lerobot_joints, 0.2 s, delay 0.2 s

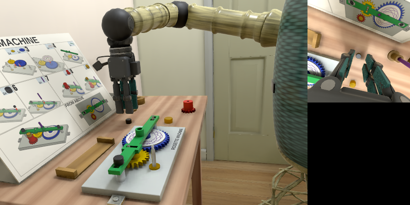R joints 104 20 84 110 -78 -85 -97, 604 115 57, 0 1 -100, 11 -99 -1, 33. Torso joints 440. Camera 272 726 268, 36 -89 -29, -93 -35 -8
{"j1.pos": 103.9, "j2.pos": 19.9, "j3.pos": 84.4, "j4.pos": 109.9, "j5.pos": -78.1, "j6.pos": -84.6, "j7.pos": -97.2, "grip.pos": 29, "t1.pos": 439.5}

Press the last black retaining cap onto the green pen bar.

{"j1.pos": 103.7, "j2.pos": 19.8, "j3.pos": 83.9, "j4.pos": 110.0, "j5.pos": -78.5, "j6.pos": -84.1, "j7.pos": -97.1, "grip.pos": 29, "t1.pos": 439.5}
